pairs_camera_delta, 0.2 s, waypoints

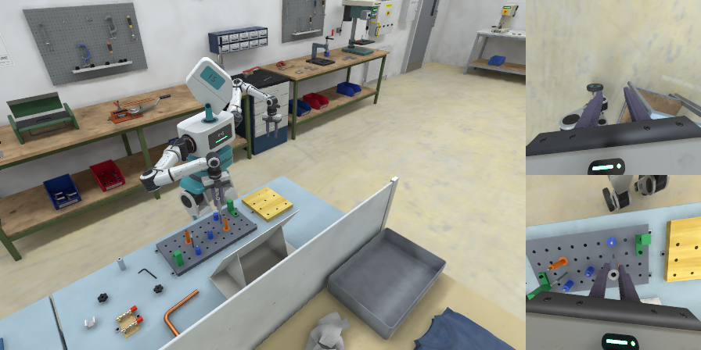R -230 143 1539, 2 83 56, 91 -25 34, 23. L 66 -284 2146, 2 83 56, 91 22 -35, 50. Base. Camera 1147, -2 -83 -56

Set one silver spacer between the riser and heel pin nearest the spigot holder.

R: position x=+0 y=+9 z=+6 grip=-22 | L: position x=+0 y=+0 z=+0 | base forward=+0 left=+0 turn_left=+0.0
